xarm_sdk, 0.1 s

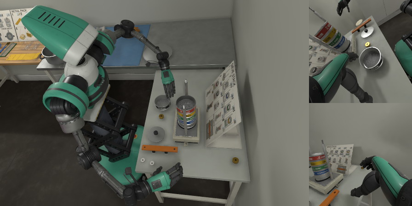R 526 -346 172, 21 78 -58, 90 7 42, 84, tips 15 -3 124, 21 96 125, 4 96 125, -12 96 121, -27 96 106. L 413 219 76, 0 0 -100, -32 95 0, 96, tips 15 24 116, 21 -118 117, 4 -118 118, -13 -119 114, -28 -114 95. Base. Camera 680 -719 1113, -24 60 -76, 97 19 -16
right.set_servo_cartesian([525.9, -346.0, 171.7, 144.0, -43.8, 121.3])
right.set_gripper_position(743)
right.move_thumb(14.7, -2.9, 124.4)
right.move_index(20.5, 95.8, 125.2)
right.move_middle(4.4, 96.3, 125.3)
right.move_ring(-12.4, 96.5, 121.4)
right.move_little(-27.4, 96.2, 106.5)
left.set_servo_cartesian([412.9, 218.7, 76.2, -179.9, 0.2, -161.4])
left.set_gripper_position(850)
left.move_thumb(15.1, 24.3, 116.3)
left.move_index(21.2, -117.8, 116.9)
left.move_middle(3.6, -118.5, 118.2)
left.move_ring(-12.8, -119.0, 114.1)
left.move_little(-27.5, -113.6, 95.4)
base.move(0.0, 0.0, 0.0)

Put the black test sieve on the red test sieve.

right.set_servo_cartesian([525.8, -346.1, 171.8, 144.0, -43.9, 121.3])
right.set_gripper_position(740)
right.move_thumb(14.8, -3.1, 124.4)
right.move_middle(4.4, 96.4, 125.3)
right.move_ring(-12.4, 96.6, 121.4)
right.move_little(-27.7, 97.0, 106.8)
left.set_servo_cartesian([412.9, 218.5, 76.4, -179.8, 0.3, -161.4])
left.move_thumb(14.7, 25.0, 115.5)
left.move_middle(3.6, -118.6, 118.2)
left.move_little(-27.9, -115.2, 93.9)
base.move(-9.8, -36.9, 0.4)
